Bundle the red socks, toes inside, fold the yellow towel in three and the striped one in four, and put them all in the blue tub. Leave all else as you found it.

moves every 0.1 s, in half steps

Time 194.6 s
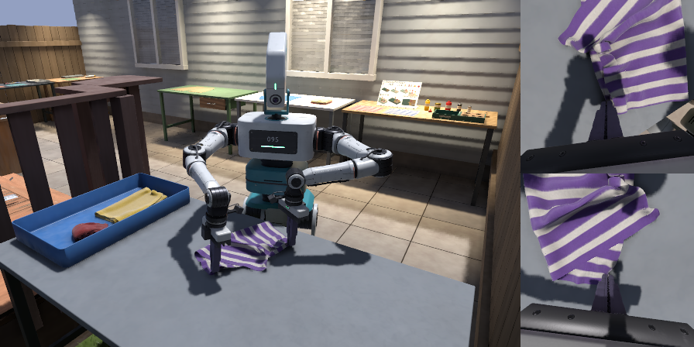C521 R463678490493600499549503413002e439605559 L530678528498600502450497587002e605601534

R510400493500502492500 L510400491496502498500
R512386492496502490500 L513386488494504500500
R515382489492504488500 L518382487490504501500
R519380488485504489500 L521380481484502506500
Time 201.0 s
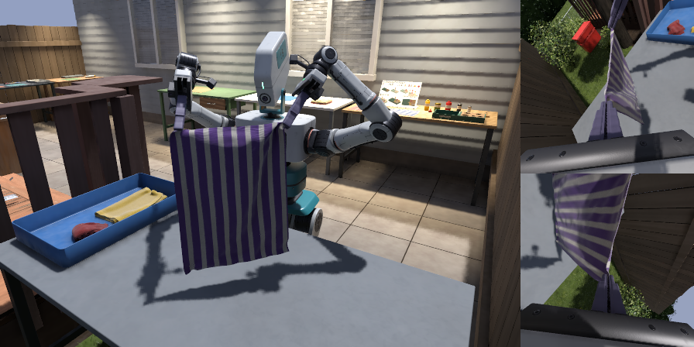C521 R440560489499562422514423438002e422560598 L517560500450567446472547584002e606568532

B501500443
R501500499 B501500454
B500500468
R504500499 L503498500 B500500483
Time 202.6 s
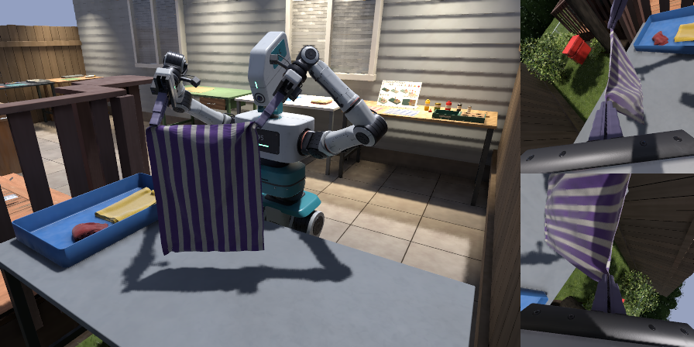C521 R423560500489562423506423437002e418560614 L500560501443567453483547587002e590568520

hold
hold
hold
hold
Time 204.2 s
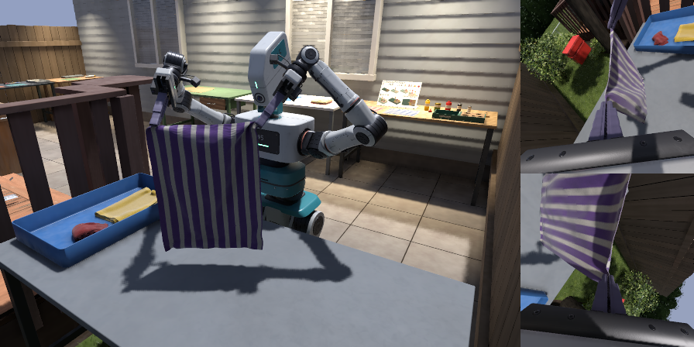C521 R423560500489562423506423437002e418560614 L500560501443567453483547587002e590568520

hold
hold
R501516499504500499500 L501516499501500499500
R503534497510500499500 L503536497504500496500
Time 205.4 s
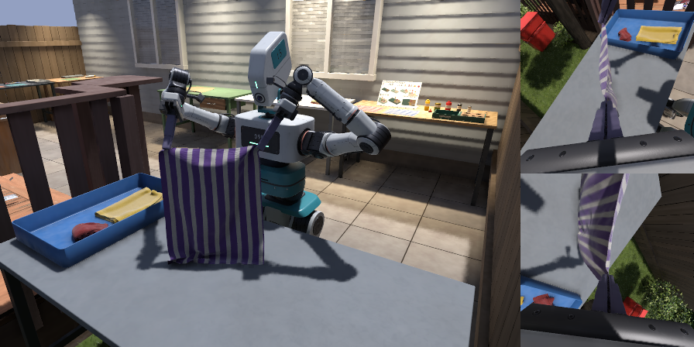C521 R424586525490579440505440420002e405567625 L501586526449584485494515599002e593575519

R499540593514502498500 L497540595528508483500
R501552586517500498500 L498552586517504474500
R499562582520500498500 L499564582510502464500
R498568581521500497500 L499568579506500459500
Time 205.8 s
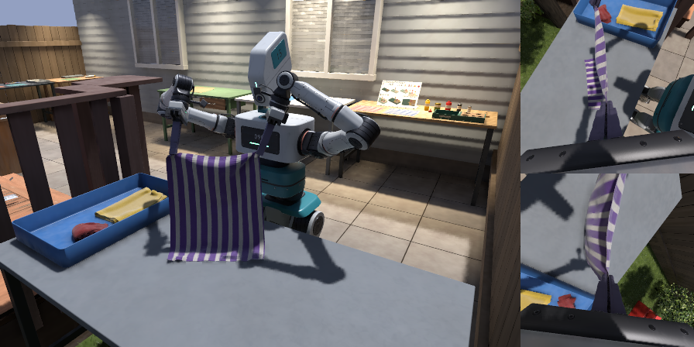C521 R424598544490586450504450413002e398571637 L501598545469595496498503600002e583570517

R498572578523500495500 L498570578503500459500
R500572576521500497500 L498572578503500459500
R501570578521500497500 L500572576503500459500e398470510
R499570579521500497500 L500570576504500461500e396476517
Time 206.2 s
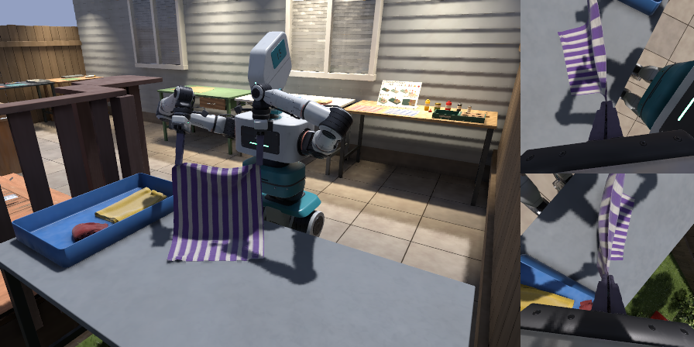C521 R423614561493593464503464407002e394577646 L500614562500600498499502600002e561563518

R500568576521500497500 L498566575504500461500
R500562568520500498500e491516535 L499562569504500463500
R499548550514500498500 L499548552504500475500
R500530533510500499500 L501530534502500485500
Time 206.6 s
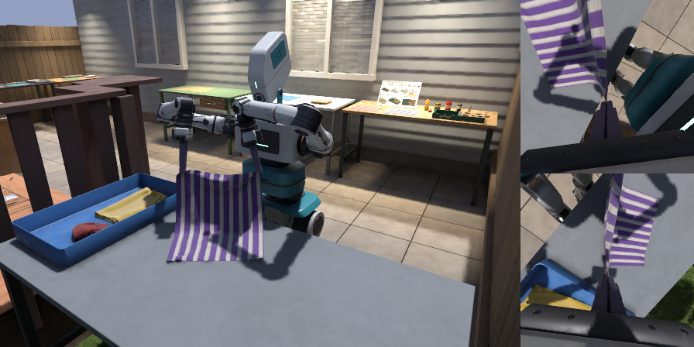C521 R423626575494597475502475403002e392582654 L500626576524597500499501600002e539561523

R501514516 L501514516
R500504506503500500500 L498504504501500499500
hold
hold
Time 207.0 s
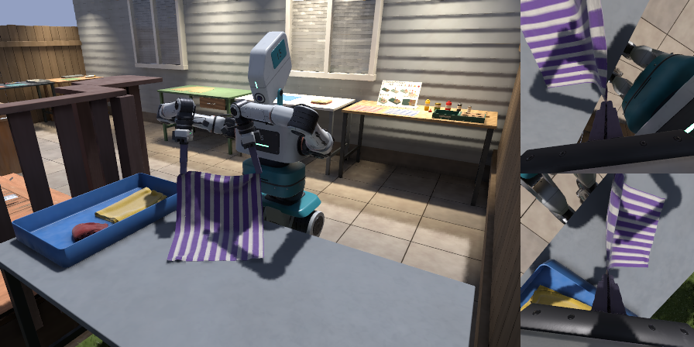C521 R423627576494597477502477403002e391582654 L500627577526597500499500600002e536562524

hold
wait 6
R500504489506500497500 L499504490503498506500
R498508474513500493500 L498508477508498514500
R499514455520498490500 L497514459515496525500
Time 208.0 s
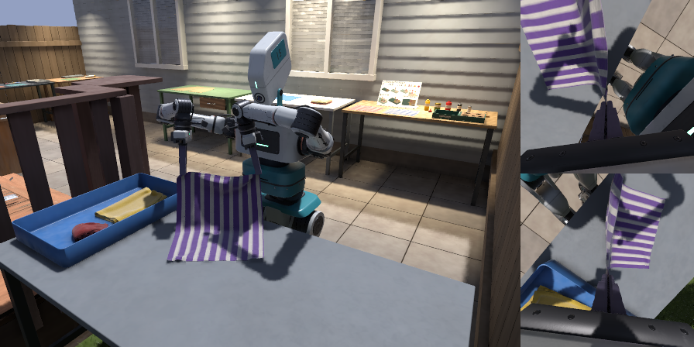C521 R423628573497598481502481402002e392582650 L500628575521598503498498600002e541564521

R497518438526496487500 L495520445518494532500
R497526429527496486500 L494526435520496536500
R497534426525498488500 L494532432518496535500
R499546425514498492500 L496544430512496527500
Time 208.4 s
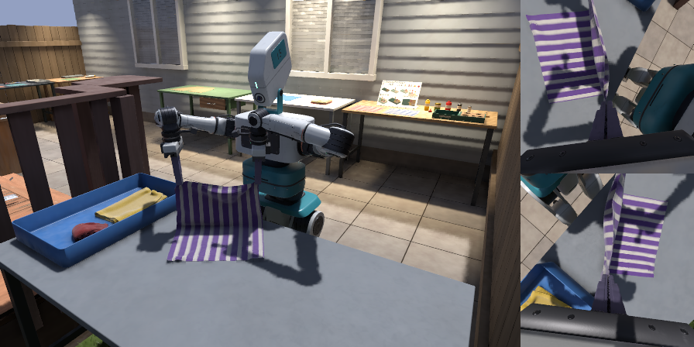C521 R423633559508600502503502400002e398583628 L499633561495598517497482598002e566578511

R498558423502498496500 L497556426506498519500
R498568423493500498500 L499566425504498513500
R499572422490502501500 L499572425500498508500
R499574422489500502500 L500574424498498507500e544536506
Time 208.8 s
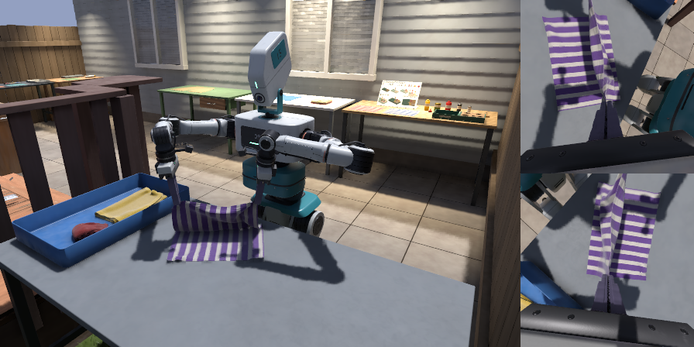C521 R423647542510599501504501400002e404590615 L498647545484596521498479598002e581591511

R499574422486500502500 L499574422498498510500
R499576422486502502500 L500572424498500510500
R500574424486502502500 L500572426498500507500
R500570426487500501500 L499568428498498507500
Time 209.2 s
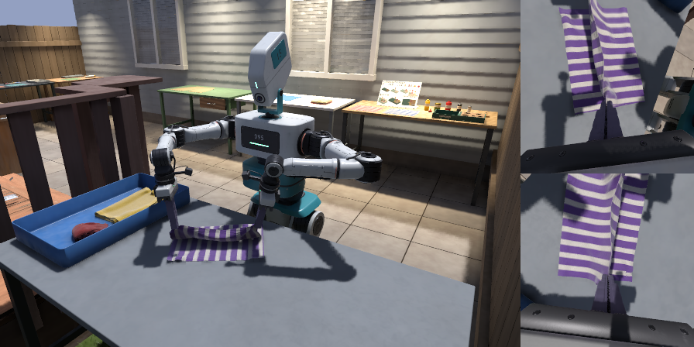C521 R423664525510599493503493400002e411598605 L498664528478595520499479598002e589599512

R497562432487500501500 L500562435
R498552442489500502500 L501552445
R499544452489500502500 L499542455499500501500
R500532465 L500530467
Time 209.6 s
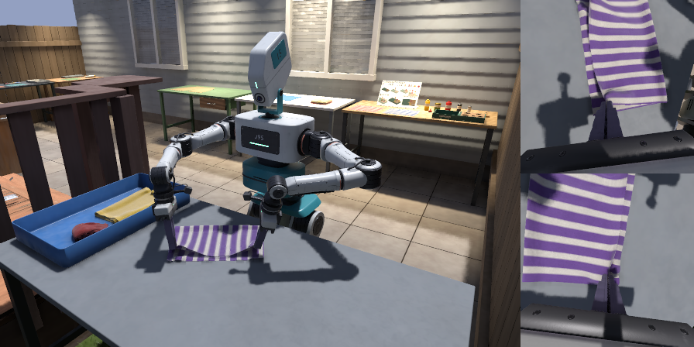C521 R423676513509599486503485401002e419605598 L499676515476595520499479598002e589604513

R499518479494502500500 L501520480
R500508489 L502508490
hold
hold
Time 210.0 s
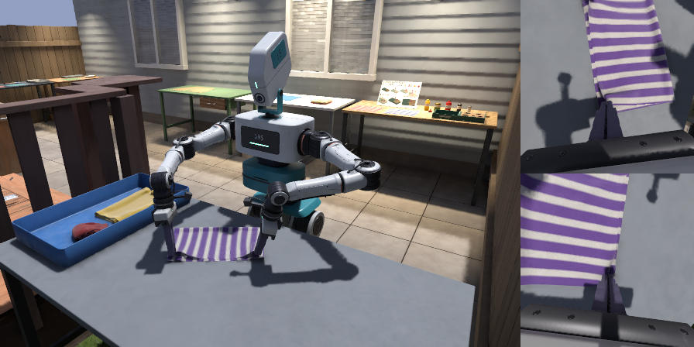C521 R423678510509598483503483402002e421607596 L499678513476595519499480598002e589605513

hold
L507500502
R500500500500500500514 L513500502501500501514
L511500500
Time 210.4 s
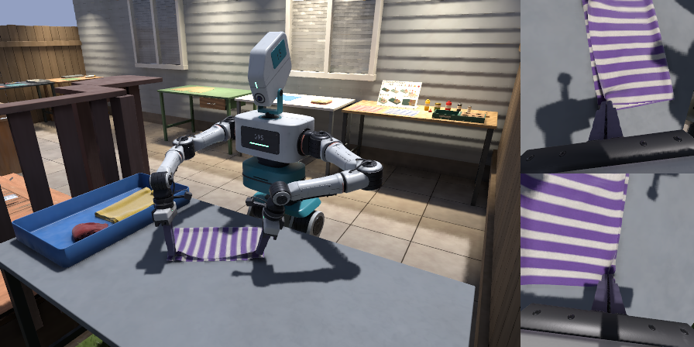C521 R423678510509598483503483402002e421607596 L501678513475595520499479598002e590605513

hold
hold
hold
hold
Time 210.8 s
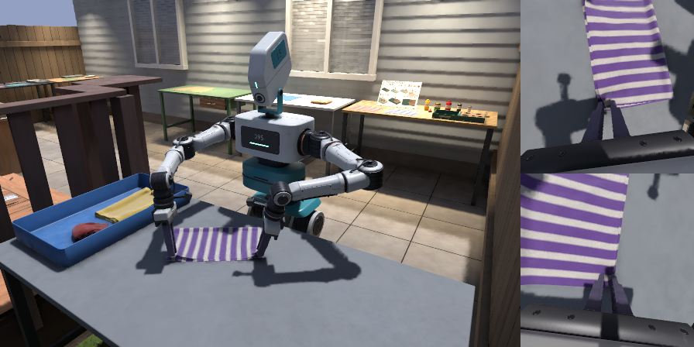C521 R423678510509598483503483402016e421607596 L501678513475595520499479598016e591605513

R500500500500500500540 L500500500500500500540
R500498497497500500540 L499498499500500500540
R500496494494500500521 L500498494500500500521
R499496487492500500500 L499498487
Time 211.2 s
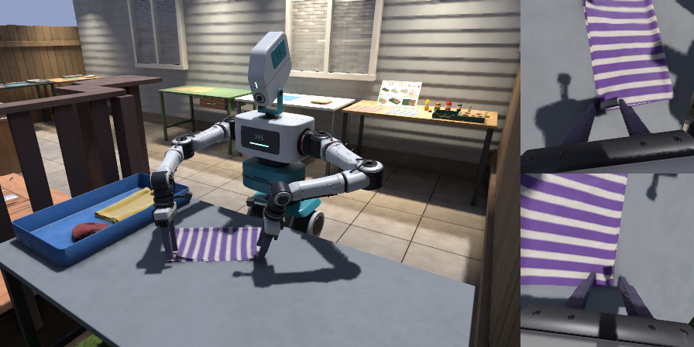C521 R423678509509598480502480402058e420607597 L501678512475595520499479598056e591605513

R501498480492500500500 L501498480
R503498470486500499500 L503498470
R502496463483500499500 L502494460
R500488459480500499500 L500488459
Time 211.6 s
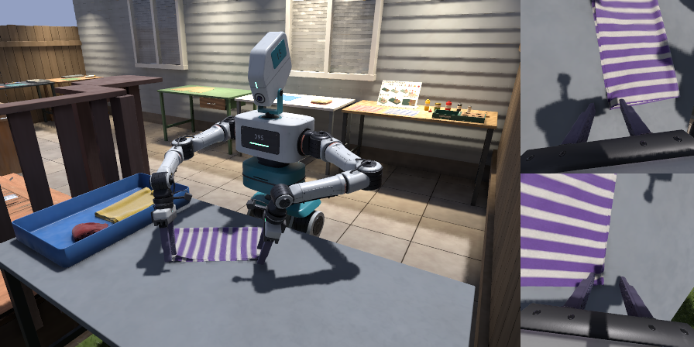C521 R423677502510595470502470405058e420608597 L501677505475595520499479598058e590605513

R502482460480502499500 L500482462e490486495
R501486477 L501486477e492488497
R499494493497500500500
hold
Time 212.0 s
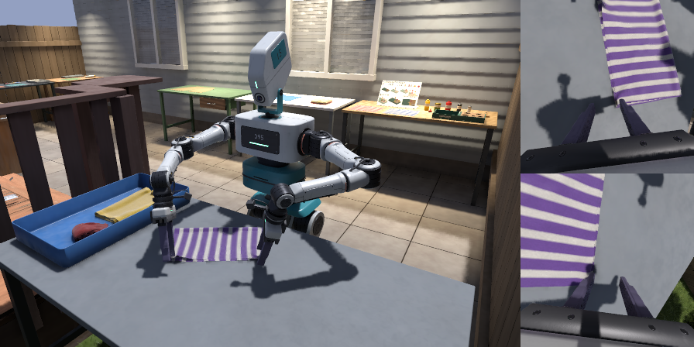C521 R423674498510592463502463407058e420608597 L501675501475595520499479598058e589603512

L500502500
R500500500 L500500500
R500488500 L500488500
R500474500 L500472500
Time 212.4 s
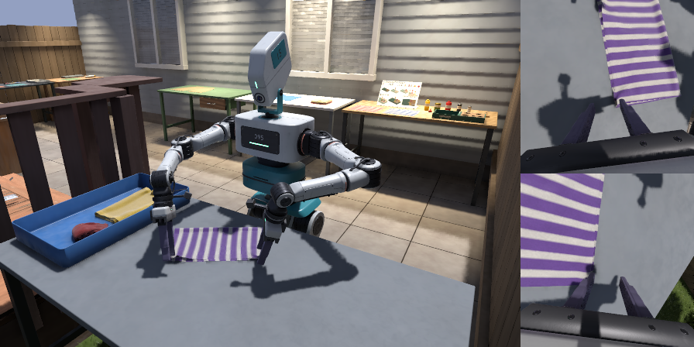C521 R423674498510593463502463407058e419607597 L501674501475595520499479598058e589603512

R503452503500502500500 L500452500499498499500
R508440509501504499497 L499440501500496497497
R525444521507514496500 L500446506500486492500
R545460534516526494500 L500462508499474487500
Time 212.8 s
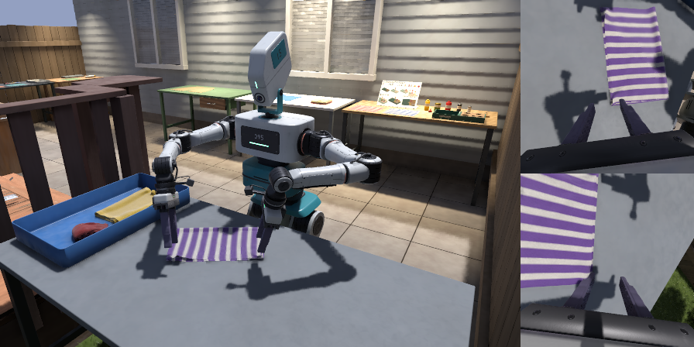C521 R427662501509594466494466406058e417601599 L501662501478596518490480597058e588599512

R566480551523536492500 L498478510498464483500
R579492563529544493500 L498490513497458479500
R584496567528550496494 L498496515495454477494
R585498569527550497491e517472489 L498498515494450479491
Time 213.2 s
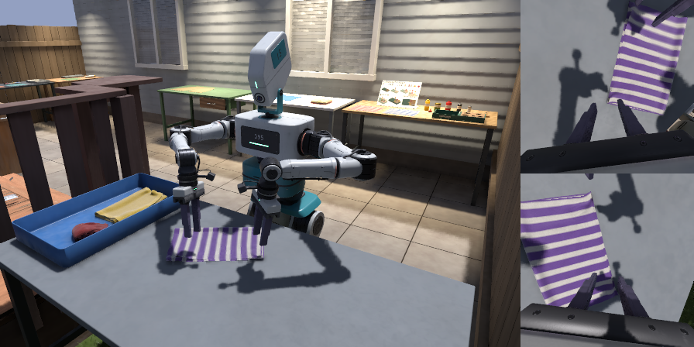C521 R445659514504598482461485409046e419596598 L501659504489599509456487589046e583595511

R585500569526550498500 L498498515492450480500
R584500567524552500500 L498500515492450483500e468482494
R586504567520554501500 L498506515493450490500e479482498
R588510569513554502500 L499510514495450494500
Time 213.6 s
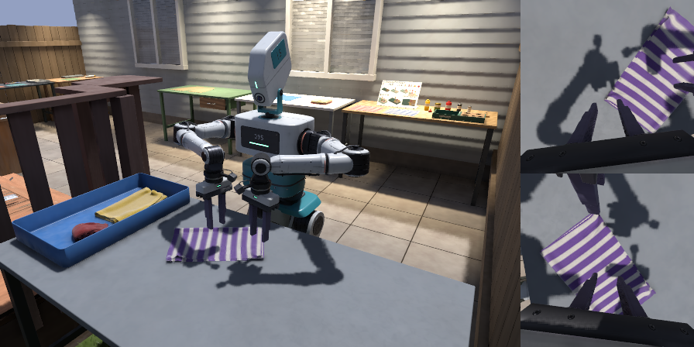C521 R463660529499600497428498430046e423591595 L500660508498600501425498567046e577592510

R589518570507554502500 L498516515499448499500
R589522570503554503497 L498522515501448501500
R589524570500554503500 L498526515501448504500
R589524570498556504497 L499524517503448506500
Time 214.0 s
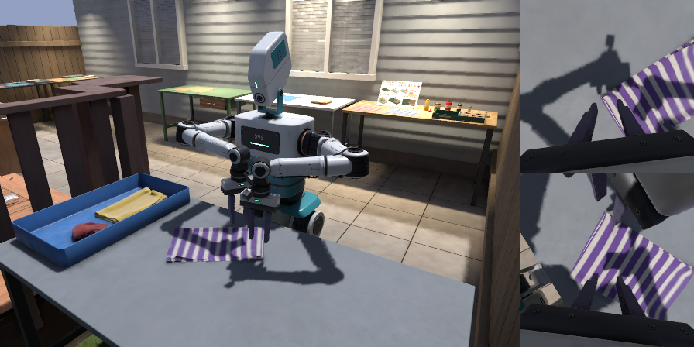C521 R483665545496600499407496465043e427590593 L500665511496600500405496532046e577593510

R585524569498554504500 L498524515503450506500
R578520561500548503500 L498522513501454504500
R559516546499538501500 L498516510503464503500
R538510530499526501500 L501510507503478503500
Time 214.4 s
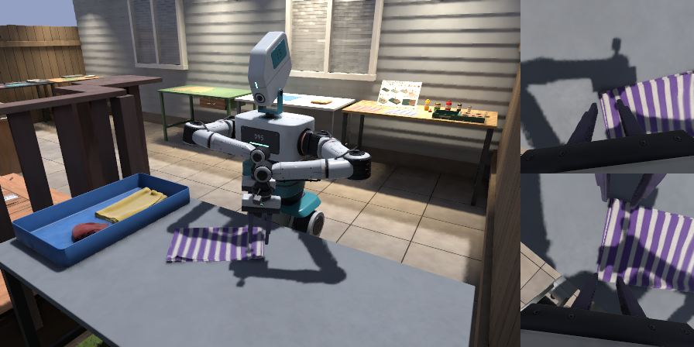C521 R498669557493600499400493496043e435589589 L500669514493600500400493502046e579595510

R519506515500512500500 L500506503501490501500
R505502506
L500500500
hold
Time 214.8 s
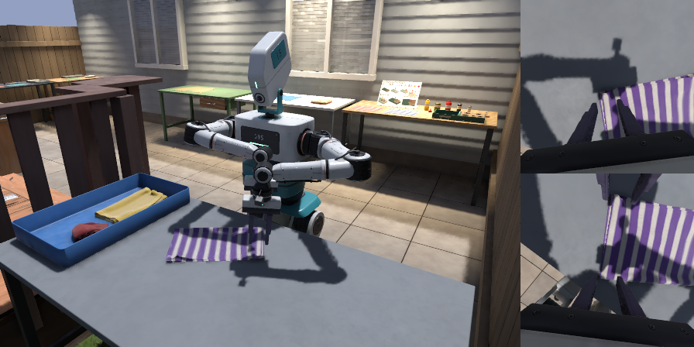C521 R499669559493600500400493499043e436589588 L500669514493600500400493499046e579596510

hold
hold
R501520499500498500500 L504520499500496500500
R504542499500496500500 L511542498500494500500
R504556499500494500500 L511556498500496500500
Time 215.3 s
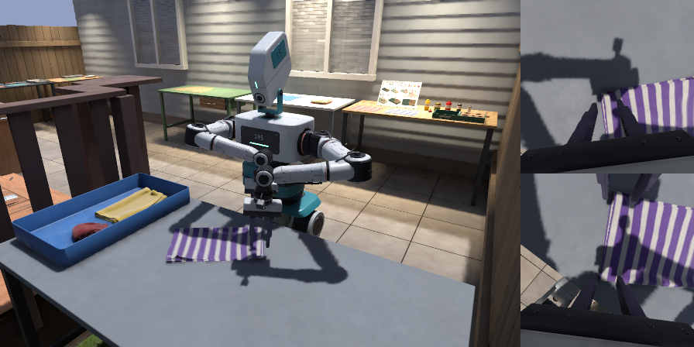C521 R500674558493600500400493498043e437592588 L501674514493600500400493497046e580598510

R501558499 L509558498500496500500e500514500
R501546501 L506546500
R500528500500500500479 L500528500500500500476
R492514500 L490514501
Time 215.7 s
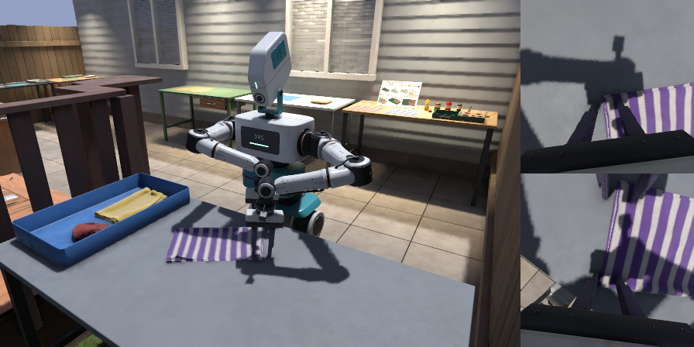C521 R500683558493600500400493496043e438597587 L502683514493600500400493495046e580600510

R482512498500500500460 L482512501500500500460
R468512497500500503466 L469512499501500504460
R473512500 L477512499
R483510502 L490512498
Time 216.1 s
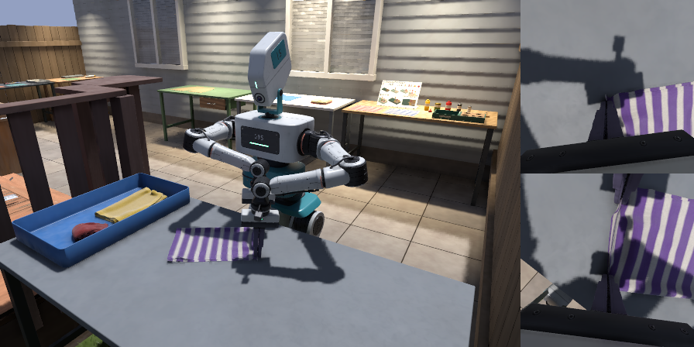C521 R497683558494600498400494496003e434597588 L498683514493600500400493496003e576600509

L494510497
hold
hold
hold
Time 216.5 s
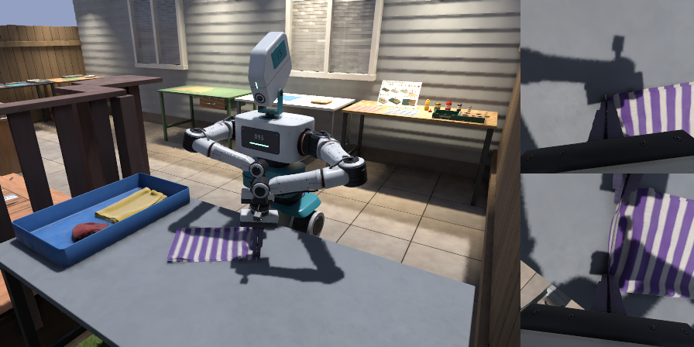C521 R496683558494600498400494496003e434596588 L497683514493600500400493495003e576600509

R486498502504498499500 L492498497500500497500
R474482502504498496500 L480482496500498494500
R460456501502498493500 L461456496499496493500
R449434501499496493500 L449434495498496491500
